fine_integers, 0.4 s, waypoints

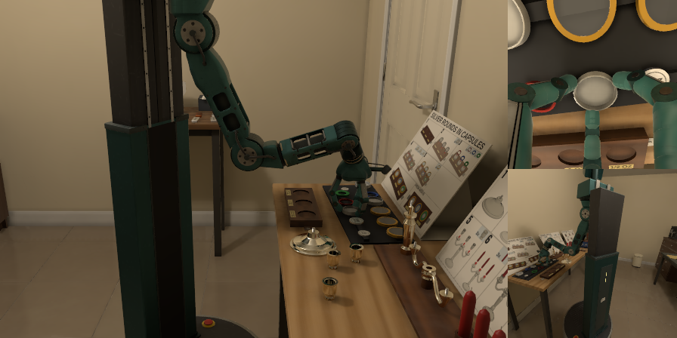R 414 277 30, 0 0 -100, -2 -100 0, 46, tips 0 -28 152, 30 17 153, -27 16 153. Base. Camera 968 -994 602, -55 77 -32, 81 58 0
41390,27694,2967,-31395,273,14,4631,0,-2836,15238,2994,1729,15324,-2722,1572,15260,0,0,0

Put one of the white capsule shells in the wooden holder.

39918,26077,5625,-31402,320,44,3030,0,-1896,14896,1631,971,14770,-1454,890,14784,-4,0,-1
